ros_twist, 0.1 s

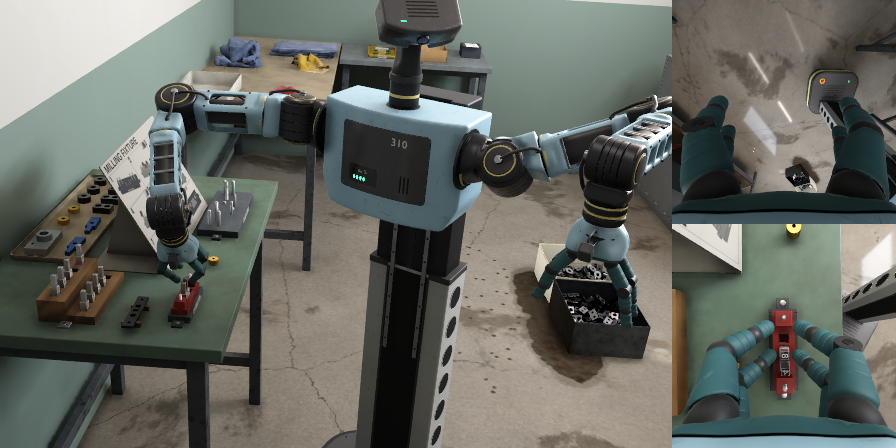R 312 -362 82, -45 -22 -87, -49 87 3, 19, tips 19 -18 131, 19 17 131, -19 18 131, -19 -18 131. L 329 472 318, 0 0 -100, 0 -100 0, 112, tips 19 66 131, 19 -66 131, -19 -66 131, -19 66 131. Base. Camera 1369 649 867, -78 -47 -41, -53 84 5

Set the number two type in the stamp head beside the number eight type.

right_twist: {linear: {x: 0.000, y: -0.003, z: 0.043}, angular: {x: 0.00, y: 0.00, z: 0.00}}
right_gripper: {position: 0.020}
right_thumb: {thumb_x: 0.000, thumb_y: 0.000, thumb_z: 0.000}
right_index: {index_x: 0.000, index_y: 0.000, index_z: 0.000}
right_middle: {middle_x: 0.000, middle_y: 0.000, middle_z: 0.000}
right_ring: {ring_x: 0.000, ring_y: 0.000, ring_z: 0.000}
left_twist: {linear: {x: 0.000, y: 0.000, z: 0.000}, angular: {x: 0.00, y: 0.00, z: 0.00}}
left_gripper: {position: 0.112}
left_thumb: {thumb_x: 0.000, thumb_y: 0.000, thumb_z: 0.000}
left_index: {index_x: 0.000, index_y: 0.000, index_z: 0.000}
left_middle: {middle_x: 0.000, middle_y: 0.000, middle_z: 0.000}
left_ring: {ring_x: 0.000, ring_y: 0.000, ring_z: 0.000}
cmd_vel: {linear: {x: 0.000, y: 0.000}, angular: {z: 0.00}}
